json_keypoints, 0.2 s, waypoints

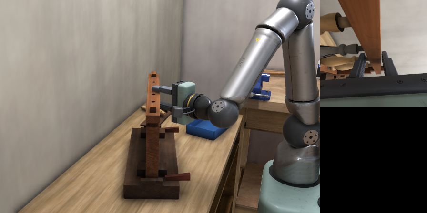R 458 207 225, 92 -39 -3, 3 -1 100, 33. Base. Camera 134 1178 568, 29 -89 -34, -95 -31 2
{"arm": {"points": [347.9, 253.6, 229.3, 457.5, 207.1, 199.0, 459.2, 206.6, 252.0]}, "base": [0.0, 0.0, 0.000]}

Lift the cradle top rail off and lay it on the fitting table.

{"arm": {"points": [349.3, 253.6, 229.2, 459.7, 206.6, 219.1, 459.8, 207.0, 239.2]}}
